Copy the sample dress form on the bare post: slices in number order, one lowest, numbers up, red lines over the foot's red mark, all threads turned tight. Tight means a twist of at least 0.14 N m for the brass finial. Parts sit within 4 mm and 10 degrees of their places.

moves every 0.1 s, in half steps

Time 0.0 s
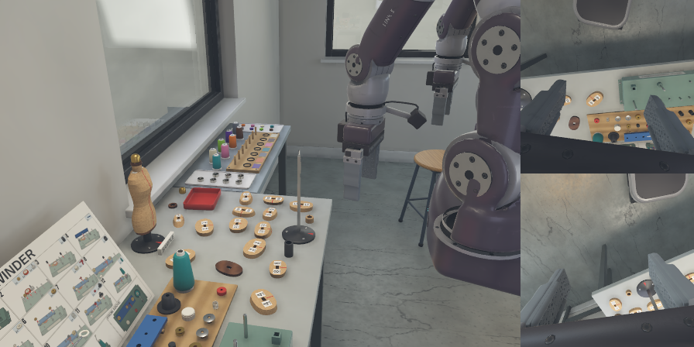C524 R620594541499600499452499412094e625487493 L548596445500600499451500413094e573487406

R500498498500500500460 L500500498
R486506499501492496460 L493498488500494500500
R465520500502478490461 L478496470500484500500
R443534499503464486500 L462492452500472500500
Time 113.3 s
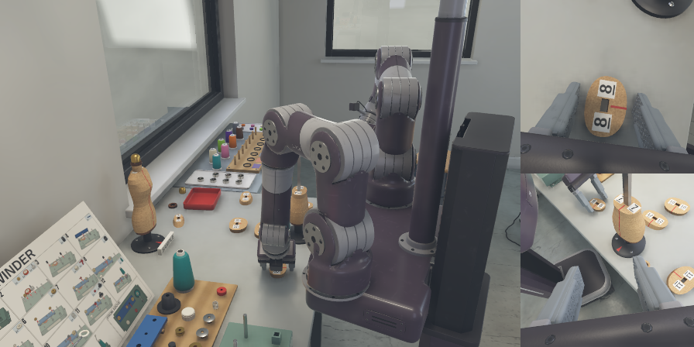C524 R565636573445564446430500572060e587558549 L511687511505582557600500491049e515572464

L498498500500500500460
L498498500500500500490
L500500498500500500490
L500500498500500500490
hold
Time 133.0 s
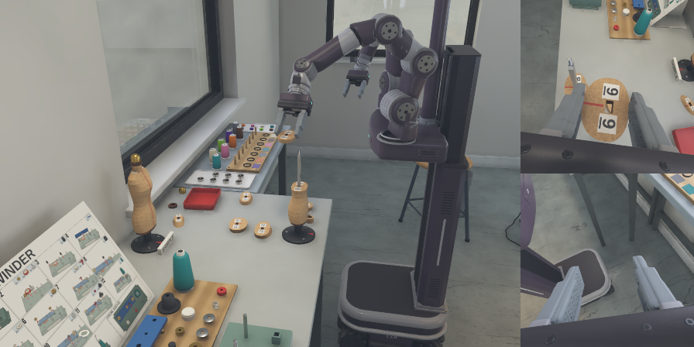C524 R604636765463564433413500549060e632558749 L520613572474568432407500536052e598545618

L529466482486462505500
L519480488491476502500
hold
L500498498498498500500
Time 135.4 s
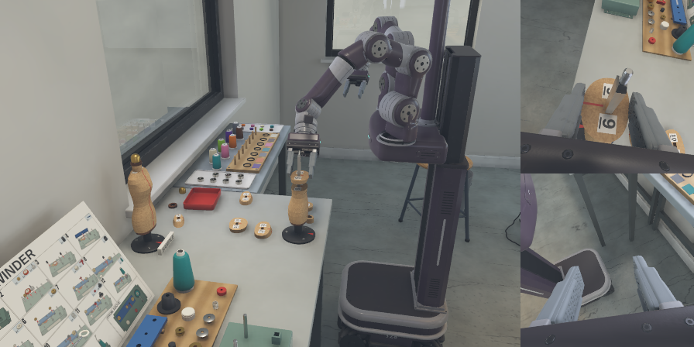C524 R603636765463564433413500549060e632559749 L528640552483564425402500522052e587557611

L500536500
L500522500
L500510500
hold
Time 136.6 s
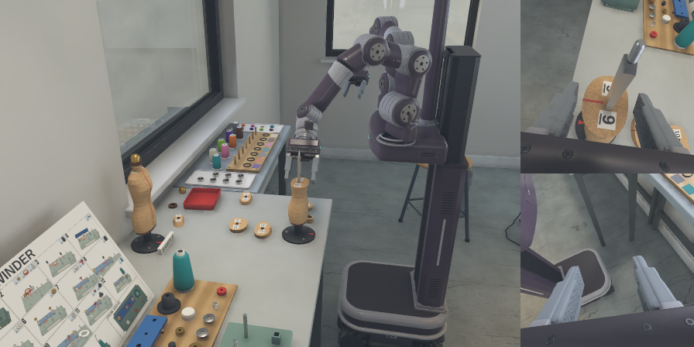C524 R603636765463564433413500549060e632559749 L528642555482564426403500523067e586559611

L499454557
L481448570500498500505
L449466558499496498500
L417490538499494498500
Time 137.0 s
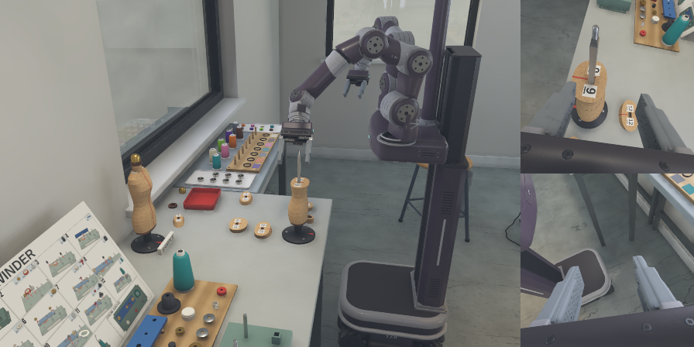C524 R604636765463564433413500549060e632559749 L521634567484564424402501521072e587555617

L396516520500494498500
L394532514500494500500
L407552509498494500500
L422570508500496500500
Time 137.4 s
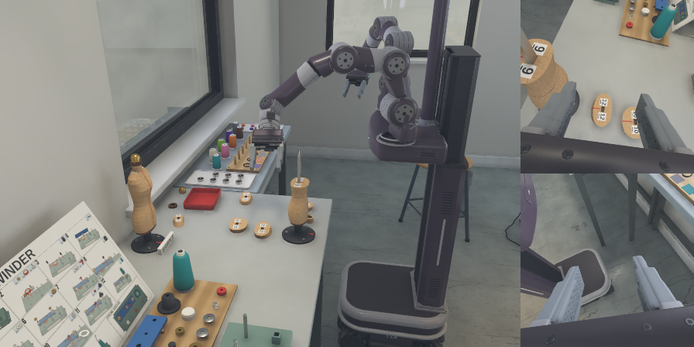C524 R603636765463564433413500549060e632559749 L500643571490564423401503515072e566566618

L435584507500496502500
L441592504501496502500
L446594503501496502500
L448592504501496504500
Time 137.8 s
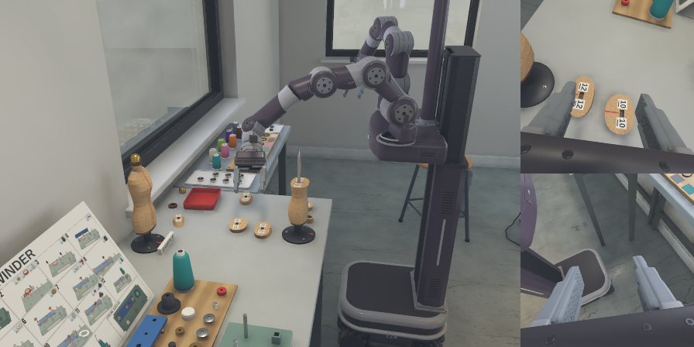C524 R603636765463564433413500549060e632559749 L488662572493564424401502510072e551585618

L453582505
L464566506501500504500
L478540505
L493516502
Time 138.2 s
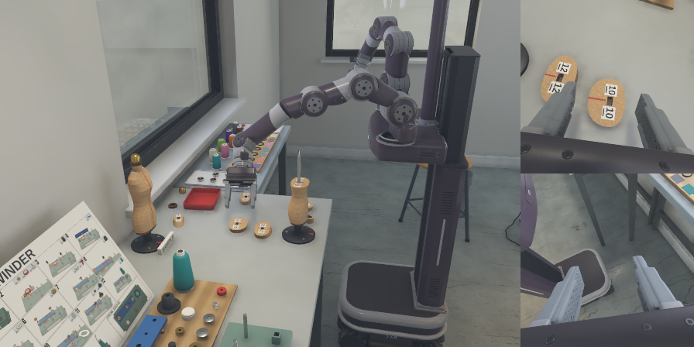C524 R603636765463564433413500549060e632559749 L481674573493565424400501509072e544600618

Le484482500
hold
hold
L496516491
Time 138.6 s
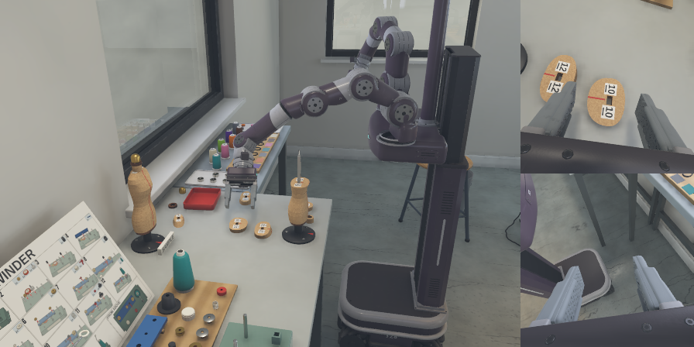C524 R603636765463564433413500549060e632559749 L481674573492564424400500510072e544601618

L492540482
L493550476
L495546476498500501500
L498532481
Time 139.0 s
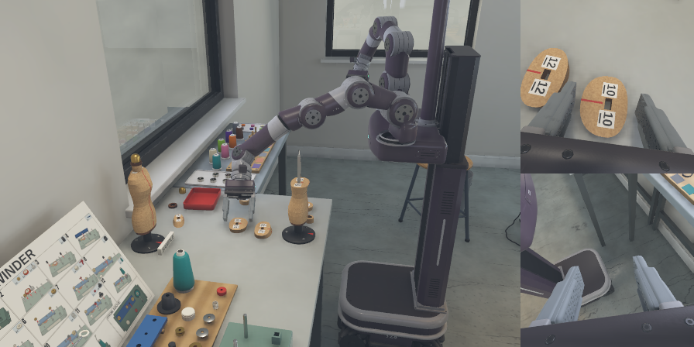C524 R603636765463564433413500549060e632559749 L480685568493564423400500509072e542610616

L501520488
L501508494
hold
hold
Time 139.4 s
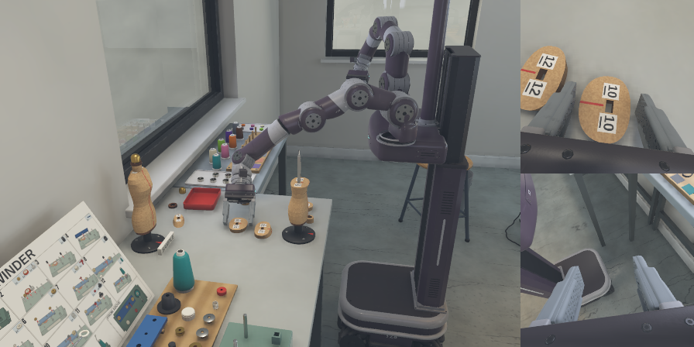C524 R603636765463564433413500549060e632559749 L479686567493564423400500509072e542613615

L500500500500500500460
L500500498500500500460
L502500499502500500490
L502500499502500500490
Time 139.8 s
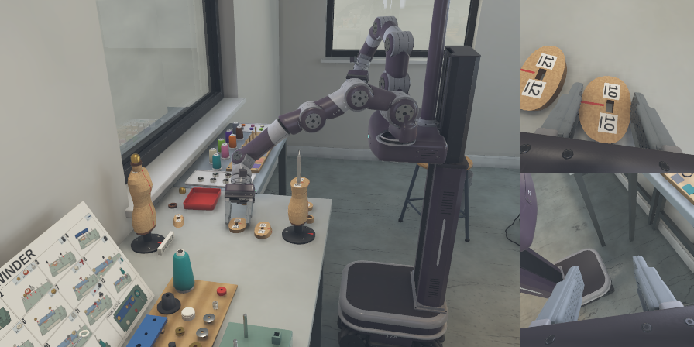C524 R603636765463564433413500549060e632559749 L479686567493564424400500509057e542613615

L502500500500500500490
L502500500500500500490
hold
hold
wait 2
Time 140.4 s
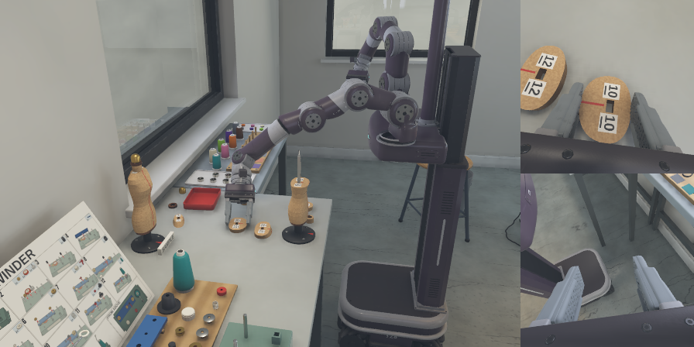C524 R603636765463564433413500549060e632559749 L479686567493564423400500509057e542613615

L502470499
L502438499
L509410498500500500500
L521398499500500498500
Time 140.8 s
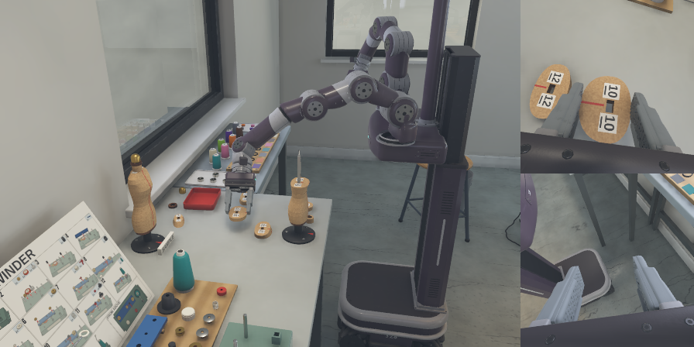C524 R603636765463564433413500549060e632559749 L480673567492564424401500510057e544603615

L531390499501502496500
L539392499501502496500
L543394500501502496500
L548394499500502498500
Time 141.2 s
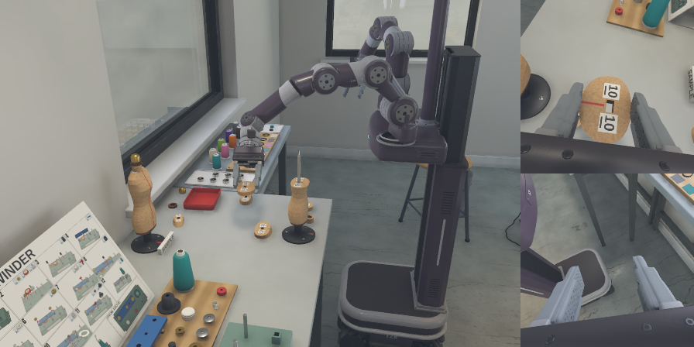C524 R603636765463564433413500549060e632559749 L489651568491565424401501513057e552581615

L549396500500504498500
L551398500500504498500
L553398501500504500500
L556398499500504500500
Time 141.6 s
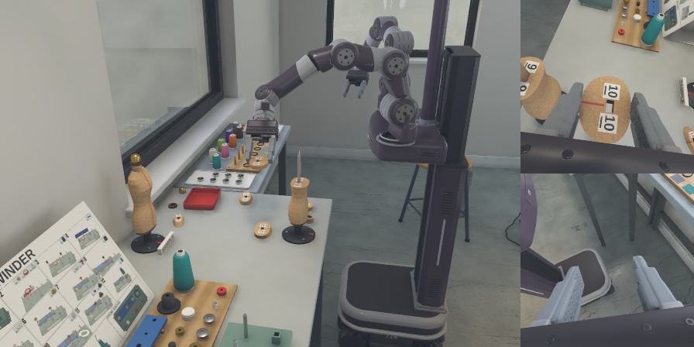C524 R603636765463564433413500549060e632559749 L499630568487565425402501518057e566563616

L556400499500504500500
L554408499500504500500
L548422499500504502500
L537440499500504502500
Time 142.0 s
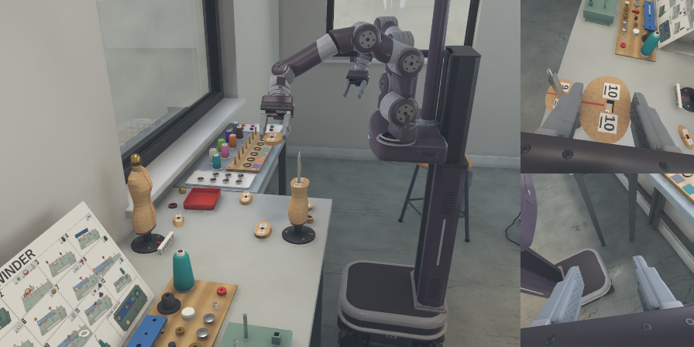C524 R604636765463564433413500549060e632559749 L510612568483564425402500522057e582550617

L521466499
hold
L500496498
hold
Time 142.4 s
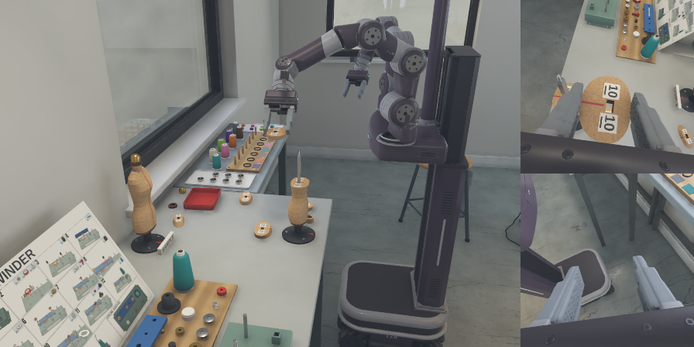C524 R603636765463564433413500549060e632559749 L511609568483564425402500522057e585548617

L505498497
L523500481
L542502463
L555504450
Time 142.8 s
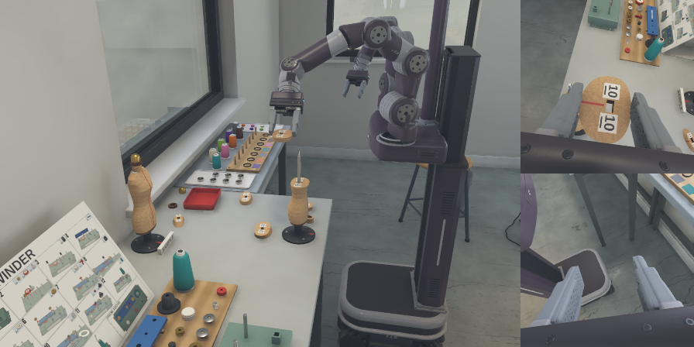C524 R603636765463564433413500549060e632559749 L517610563483564425403500522057e589547616

L560506447
L550504456
L537504468
L524508479
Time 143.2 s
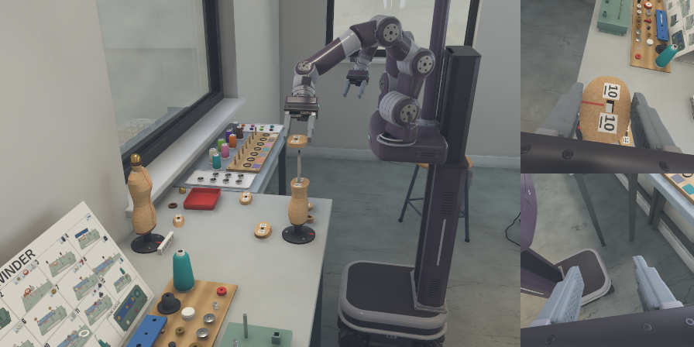C524 R604636765463564433413500549060e632559749 L526611554483565426403500522057e596546615

L516514485
L508522492
L503528497
L500530500
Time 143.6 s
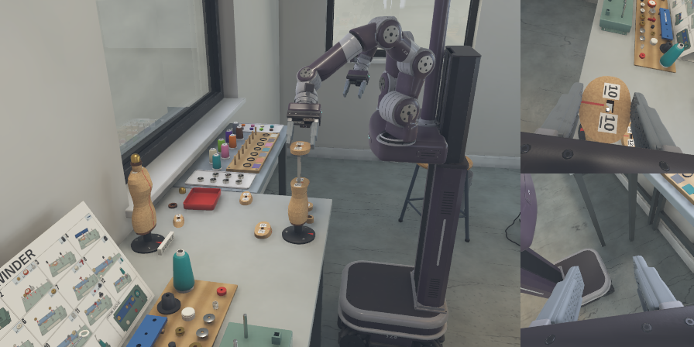C524 R604636765463564433413500549060e632559749 L528616552483564425402500522057e596547614

L500530500
L502536500
L502548499
L500564498
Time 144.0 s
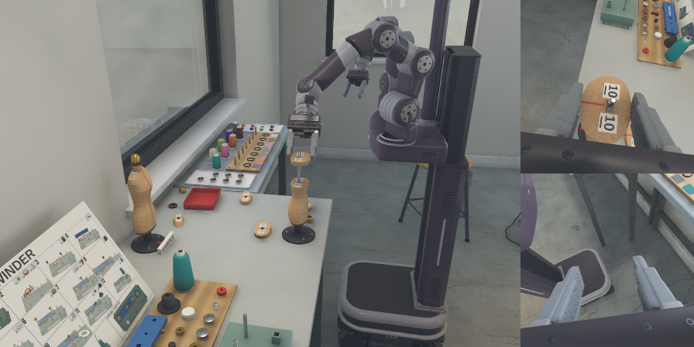C524 R604636765463564433413500549060e632559749 L528626552483564425402500522057e593550613

L500576500
L500568500
L500550498
L500532500
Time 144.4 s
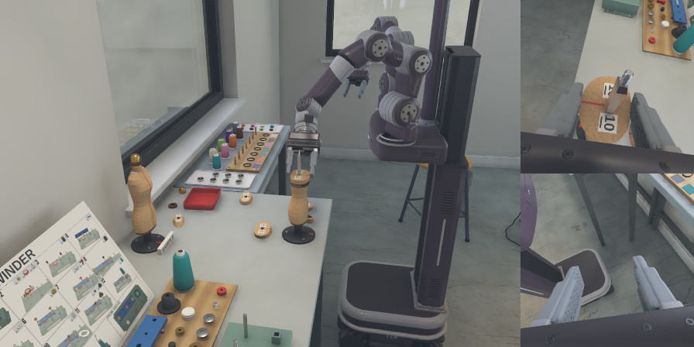C524 R604636765463564433413500549060e632559749 L528639552483564425402500522057e588556611

L500518500
L500510500
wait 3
L500498498500500500515
hold
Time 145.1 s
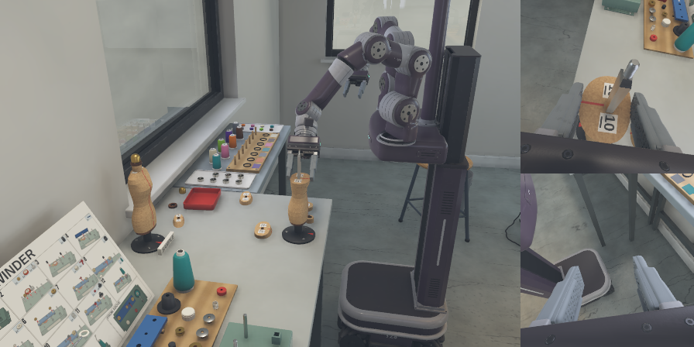C524 R604636765463564433413500549060e632559749 L528641552483564425402500522057e587558611

hold
hold
hold
hold
